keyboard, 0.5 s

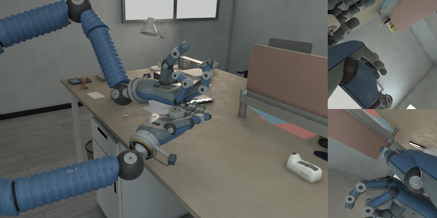R 75 275 896, 27 -86 44, 43 52 74, 45, tips 92 165 119, 46 229 154, 8 244 162, -31 231 155. L 97 184 886, 43 -85 -30, -74 -52 43, 64, tips 27 -30 198, 41 -120 200, 11 -120 199, -18 -64 107. Camera 625, 1 37 93, 100 -2 0

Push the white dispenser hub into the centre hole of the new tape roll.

R> x1 L> a8 r1 s11 i6 l4
